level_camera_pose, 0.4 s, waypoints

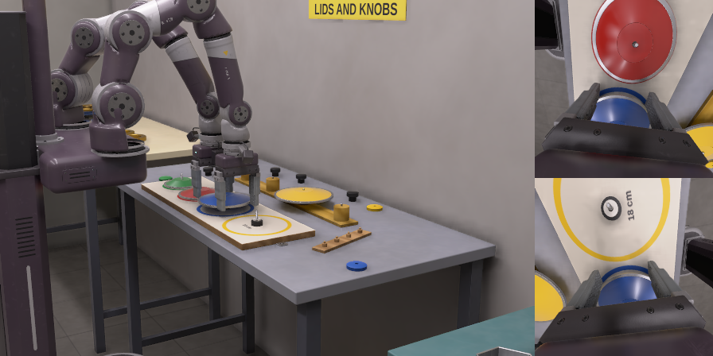R -75 465 1663, 1 100 -1, -86 0 -50, 81. L -144 465 1783, -1 100 1, 87 1 50, 81. Base. Camera 512, 0 24 97, 100 1 0
R481616666501600499414500450081 L464616696499600501587501550081 B500500500

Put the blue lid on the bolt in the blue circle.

R481617666501600500413501450080 L465617695500600499587500550080
